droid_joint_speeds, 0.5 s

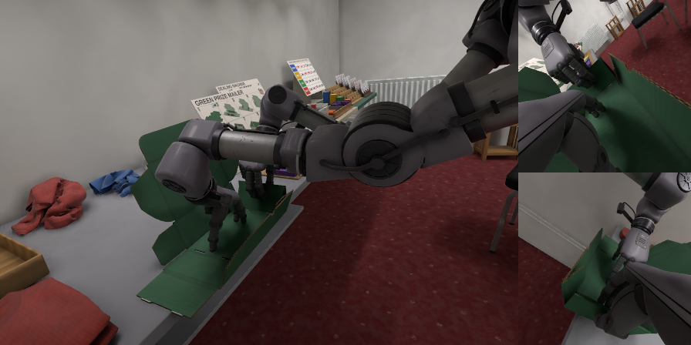R joints 33 -7 89 26 -104 -54, 574 -135 829, -2 -4 -100, 39 92 -4, 15, tips 15 32 124, 22 59 124, 5 64 125, -11 41 61, -27 38 55. L joints 56 -15 38 29 -89 -91, 636 2 795, 11 -4 -99, 21 98 -2, 96, tips 15 10 122, 26 -106 124, 5 -106 125, -11 -40 66, -27 -38 59. Torso joints 366. Base. Camera 394 534 1150, 25 -90 -36, -97 -23 -11

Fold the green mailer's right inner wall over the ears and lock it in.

[-0.19, 0.30, 0.18, 0.72, 0.33, 0.06, 0.99, 0.002, 0.009, -0.006, -0.002, -0.008, -0.003, 0.000, -0.006, -0.004, 0.000, 0.000, 0.000, 0.000, 0.002, -0.002, 0.01, 0.00, -0.01, 0.00, 0.00, 0.00, 0.10, 0.000, 0.000, 0.000, 0.000, 0.000, 0.000, 0.000, 0.000, 0.000, 0.000, 0.000, 0.000, 0.000, 0.000, 0.000, 0.000, 0.000, 0.000, 0.000]
